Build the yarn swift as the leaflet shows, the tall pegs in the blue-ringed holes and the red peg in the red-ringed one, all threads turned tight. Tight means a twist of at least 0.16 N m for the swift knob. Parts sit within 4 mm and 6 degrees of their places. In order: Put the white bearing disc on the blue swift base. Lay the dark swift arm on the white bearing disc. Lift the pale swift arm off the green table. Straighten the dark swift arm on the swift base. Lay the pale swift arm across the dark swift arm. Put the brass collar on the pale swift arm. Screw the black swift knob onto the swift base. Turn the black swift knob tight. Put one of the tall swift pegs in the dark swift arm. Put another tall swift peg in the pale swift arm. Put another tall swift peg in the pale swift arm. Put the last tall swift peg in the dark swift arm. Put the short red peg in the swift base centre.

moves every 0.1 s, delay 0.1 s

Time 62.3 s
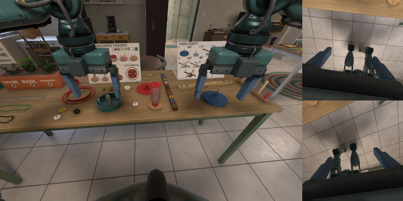C539 R547550314500600499600500495110e610507276 L459551319501600500600499496110e392508287

hold
B501499500
B505496501
B510492502
B516487502
B521483503
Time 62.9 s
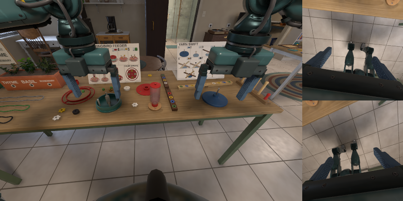C539 R547550314500600499600500495110e611507276 L459551319501600501600499496110e392508287

B526480504
B530477504
B534473505
B537470506
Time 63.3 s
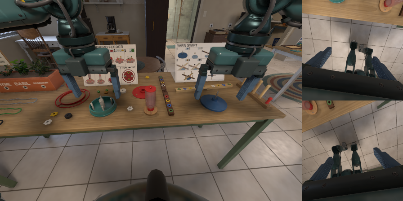C539 R547550314500600499600500495110e611507276 L459551319501600501600499496110e392508287

B541468506
B544466506
B546464507
B547462507
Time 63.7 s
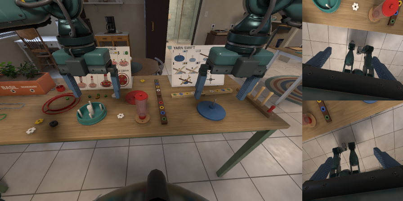C539 R547550314500600499600500495110e610507276 L459551319501600501600499496110e392508287

B548461507
B549461507
B550462507
B549462507
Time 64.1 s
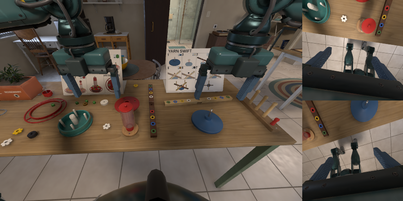C539 R547550314500600499600500495110e610507276 L459551319501600501600499496110e392508287

B548462507
B546463507
B544466507
B541468506
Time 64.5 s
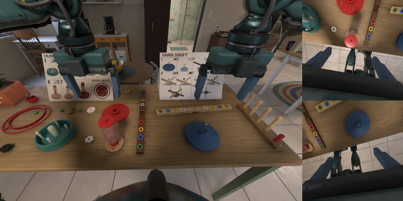C539 R547550314500600499600500495110e610507276 L459551319501600500600499496110e391508287

B538470506
B534473505
B530476504
B526479504
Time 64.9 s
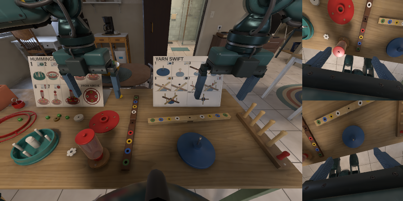C539 R547550314500600499600500495110e610507276 L459551319501600500600499496110e391507287

B522483503
B517487502
B511491502
B506495501
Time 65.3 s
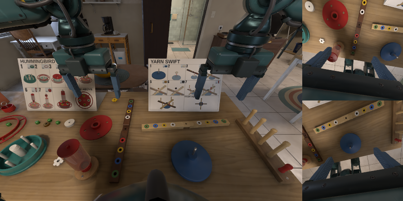C539 R547551314500600499600500495110e610507276 L459551319501600500600499496110e391507287

hold
hold
hold
hold
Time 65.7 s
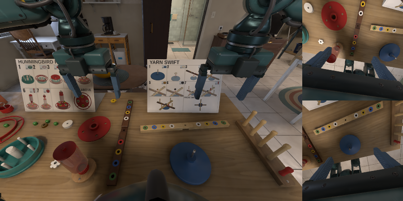C539 R547550314500600499600500495110e610507276 L459551319501600500600499496110e392507287

hold
L492507504500496500460
L483515507500492500460
L474524511500487500460
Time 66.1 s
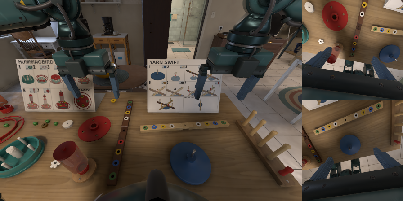C539 R547550314500600499600500495110e610507276 L457553320501600501600499500105e391508287

L469530514500484500466
L466533516500482500500
L464534517500481500500
L464534518500481500500e485517488
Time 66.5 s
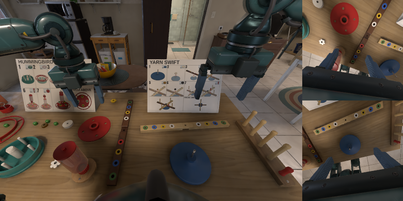C539 R547550314500600499600500495110e610507276 L443566326501600500597499524069e383516283

L464534517500482500500e487514488
L464534517500481500500
L464533517500481500500
L464534517500481500500
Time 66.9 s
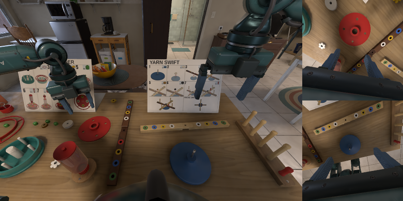C539 R547550314500600499600500495110e610507276 L428580333501600500587499549066e378523278

L464534517501482501500
L464534517501481501500
L464534517500481500500
L464534517500481500500
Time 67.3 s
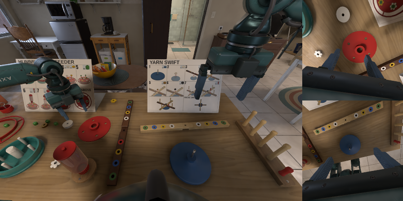C539 R547550314500600499600500495110e610507276 L412595340500600500570500572066e375529276

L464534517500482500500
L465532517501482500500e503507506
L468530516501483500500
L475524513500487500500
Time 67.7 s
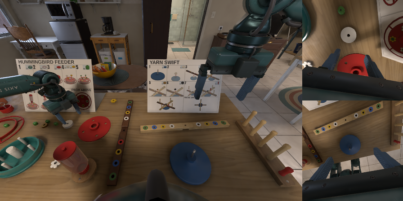C539 R547551314500600499600500495110e610507276 L396609347500600500548500588066e376534278

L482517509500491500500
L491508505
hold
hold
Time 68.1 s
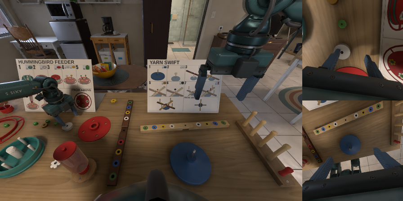C539 R547551314500600499600500495110e611507276 L390616350500600500538500592066e377537280

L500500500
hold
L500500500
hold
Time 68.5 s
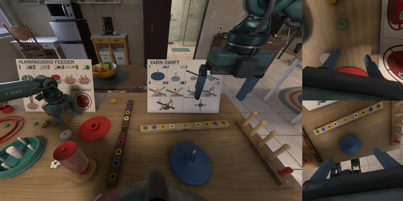C539 R547551314500600499600500495110e610507276 L390616350500600500538500592066e377537280

hold
L501491496
L502483489
L504483475
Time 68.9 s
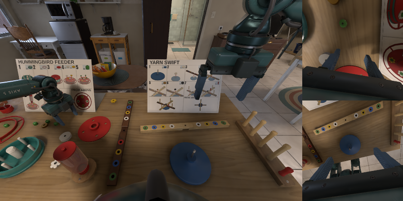C539 R547551314500600499600500495110e610507276 L390613349500600500538500592066e377536279

L507489462
L508498456
L508507459
L505514472
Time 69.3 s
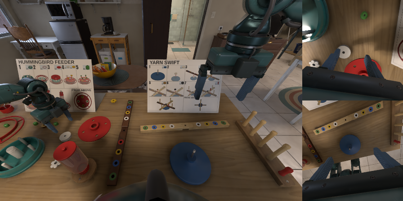C539 R547551314500600499600500495110e610507276 L393610334500600501538499592066e370536267

L503517486
L501517495
L501516498
L500515500500499501500
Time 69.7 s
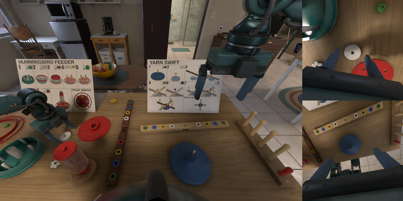C539 R547551314500600499600500495110e610507276 L394617328500600500538500592066e368538262

L500513500
L500507500500500500500
L500502500
hold
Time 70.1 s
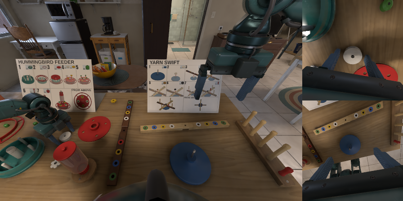C539 R547551314500600499600500495110e610507276 L394621328500600500538500593066e368539263

hold
L500500500500500500460
L500500500500500500460
L500500500500500500460
L500500500500500500460
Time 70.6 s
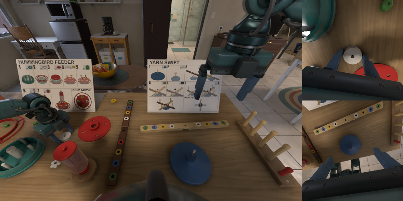C539 R547551314500600499600500495110e610507276 L394621328500600500538500593049e368539263

L500500500500500500460
L500500500500500500490
R505501497500501500500 L500494500500500500490
R515504493500504500500 L500482500500500500490
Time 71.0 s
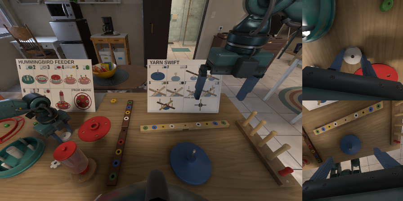C539 R547551314500600499600500495110e610507276 L394621328500600500538500593043e368539263

R528506488500507500500 L506468499
R539508483500510500500 L515459497
R546510480500512500500 L526458494e501490500
R548511479500512500500 L537464492e503487506
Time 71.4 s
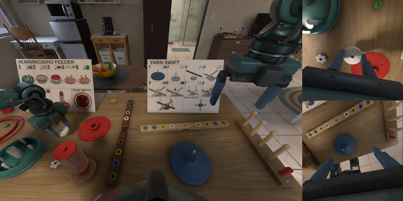C539 R560554308500600499599500484110e619512268 L398607327500600500538500593043e368537261

R548511478500512500500 L545472491
R548511478500512499500 L550479490
R548510478500512499500 L552485489
R549510479500512500500 L553489489
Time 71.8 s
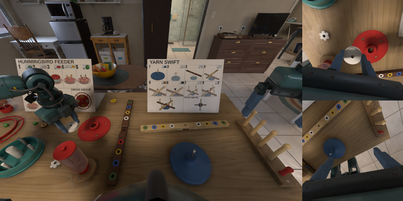C539 R580558298500600500594500466110e630524250 L418595324500600500538500593043e370532265

R549510479500513500500 L554492489500500500500
R549511478500513499500 L554495489e521486533
R543510481500511499500 L548497490e523486531
R533507486500508500500e499514473 L537498492
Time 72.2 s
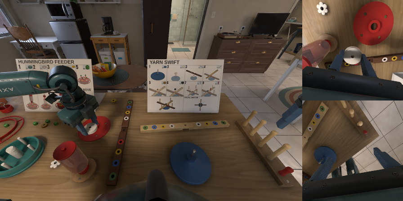C539 R601563289499600500586501449110e633538231 L441592319499600501538500593043e377527278

R525505489500506500500e499507478 L528499494
R523505490499506499500e499503479 L525499495
R526506488499507499500e497504479 L530499494499500500500
R534507486500509500500e495501473 L541497493
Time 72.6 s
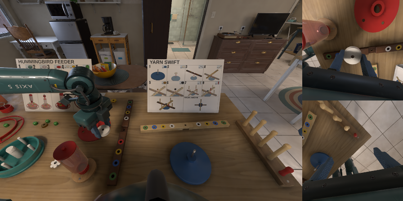C539 R612565284500600500581500441110e633542220 L454592316500600500538500593043e385523287

R538509484501510500500e493498469 L551498491
R532508485500508500500e494496474 L555498489
R521505490500505499500e496494484 L555497489
R510502496e498496493 L553497490
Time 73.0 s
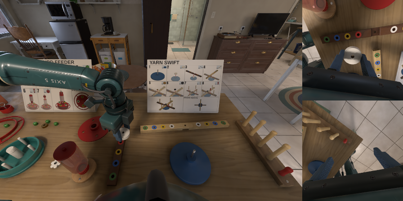C539 R626568277499600500573500432110e630542209 L476591312499600500538501593043e401520300

Re499500500 L554497490
L554498490501500500500
L555498489
L555498489
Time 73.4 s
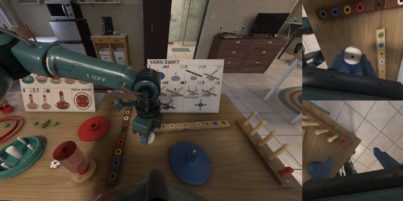C539 R627568277500600500572500431110e629542207 L499589308499600500538500593043e423517309

L555497490
L555497490
L554499490
L552503490
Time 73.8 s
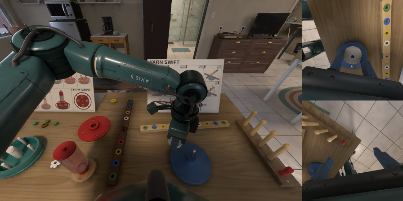C539 R627568277500600500572500431110e629542207 L523588303499600500538500593043e447518311

L545507492
L530513495
L515515498
L505510500
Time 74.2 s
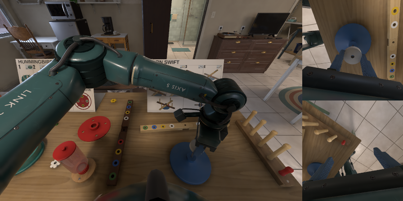C539 R627568277500600500572500431110e629542207 L539592300499600500538500593043e465522308

hold
L500500501
hold
L498500501
L495501501
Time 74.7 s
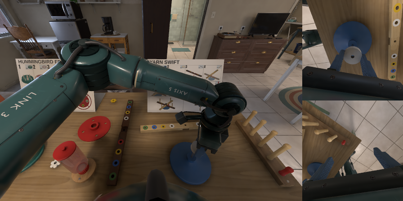C539 R627568277500600500572500431110e629542207 L540594300500600500538500593043e467523308

L494502501
L497503500
L499504500
L500504500
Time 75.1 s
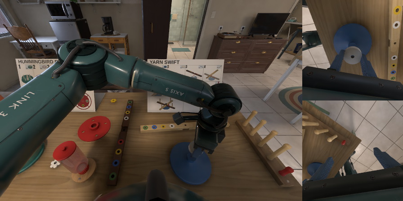C539 R627568277500600500572500431110e629542207 L538595300500600500538500593043e465523308

L500505500
L500506500
L501509500
L501513500e503504500
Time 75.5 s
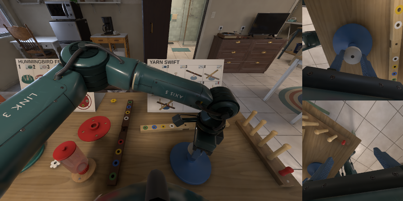C539 R627568277500600500572500431110e629542207 L538597300500600500538500593043e466524309

L500516500e503505500
R500500500 L500516500e503506500
L500516500
L500516500
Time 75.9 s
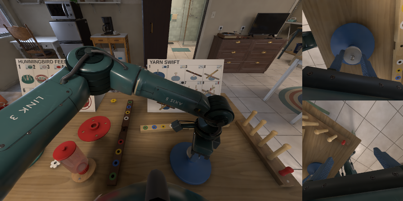C539 R627568277500600500572500431110e629542207 L538604300500600500538500593043e467527309

L500515500
L500510500
L500505500
L500502500
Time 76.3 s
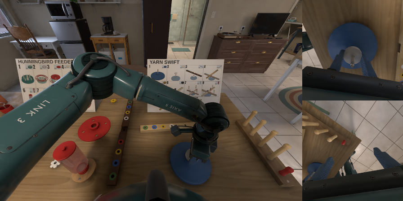C539 R627568277500600500572500431110e629542207 L538609300500600500538500593043e468530309

hold
hold
L500501500500500500519
hold
hold
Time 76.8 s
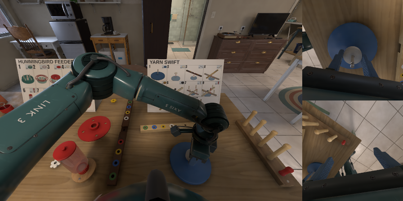C539 R627568277500600500572500431110e629542207 L538609300500600500538500593052e468530309

L500500500
L500496500
L500485500
L500471500
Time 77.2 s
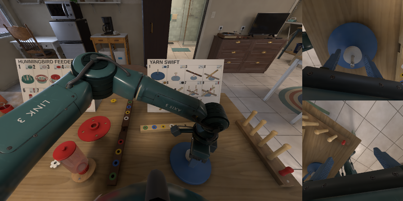C539 R627568277500600500572500431110e629542207 L538608300500600500538500593062e468530309

L499458501500501500500
L491456505500505500490
L474469514500513500500
L460486522499519500500
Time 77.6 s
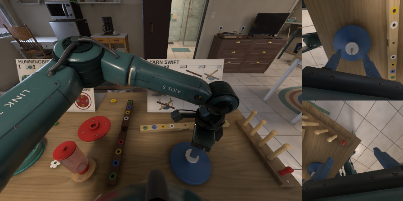C539 R627568277500600500572500431110e629542207 L535592302500600501543499590054e464522309

L453501525499522501500
L452509525499523501500
L452513525500524500500
L453514525500524500500
